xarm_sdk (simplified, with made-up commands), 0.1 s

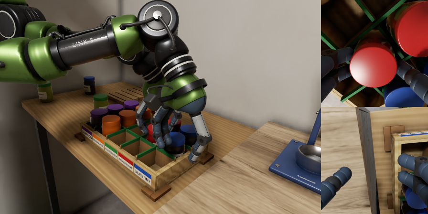R 279 -461 141, 0 0 -100, -1 100 0, 56, tips 0 -37 146, 12 36 146, -12 36 147. L 371 -313 93, 0 0 -100, 71 -70 0, 48, tips 0 32 145, 12 -32 146, -12 -33 146. Base. Camera -22 -689 380, 67 63 -38, 70 -71 5
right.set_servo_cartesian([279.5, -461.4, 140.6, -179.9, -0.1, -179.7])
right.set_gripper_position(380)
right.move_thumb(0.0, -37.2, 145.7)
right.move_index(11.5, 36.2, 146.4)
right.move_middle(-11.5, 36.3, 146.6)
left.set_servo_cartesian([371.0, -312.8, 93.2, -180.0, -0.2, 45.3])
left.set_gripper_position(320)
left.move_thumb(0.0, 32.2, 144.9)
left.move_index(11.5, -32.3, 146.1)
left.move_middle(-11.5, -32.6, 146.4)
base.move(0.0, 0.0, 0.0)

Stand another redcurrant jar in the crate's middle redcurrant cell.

right.set_servo_cartesian([279.6, -461.2, 140.8, -179.9, -0.1, -179.7])
right.set_gripper_position(382)
right.move_thumb(0.0, -36.8, 145.2)
right.move_index(11.5, 36.8, 146.4)
right.move_middle(-11.5, 36.7, 146.6)
left.set_servo_cartesian([370.2, -312.4, 94.3, -180.0, -0.2, 45.3])
left.set_gripper_position(334)
left.move_thumb(0.0, 33.8, 144.9)
left.move_index(11.5, -34.3, 146.1)
left.move_middle(-11.5, -34.6, 146.4)
base.move(0.0, -0.1, 0.0)
